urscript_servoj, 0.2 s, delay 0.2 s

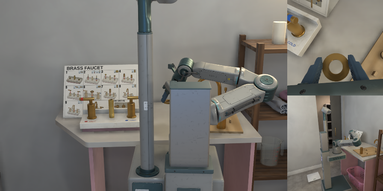R joints 68 80 118 143 96 -71 41, 427 80 155, 44 37 -82, 64 -77 0, 51. Torso joints 497. Base. Camera -1300 52 706, 95 8 -29, 8 -100 -2
servoj([1.1906, 1.3985, 2.0579, 2.4878, 1.6704, -1.2416, 0.7229])
rq_move(136)
set_torso([0.497])
set_base([0.000, 0.000, 0.0000])

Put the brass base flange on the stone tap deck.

servoj([0.9038, 1.1901, 2.0547, 2.3766, 1.6648, -1.2541, 1.0134])
rq_move(159)
set_torso([0.495])
set_base([0.000, 0.000, 0.0002])
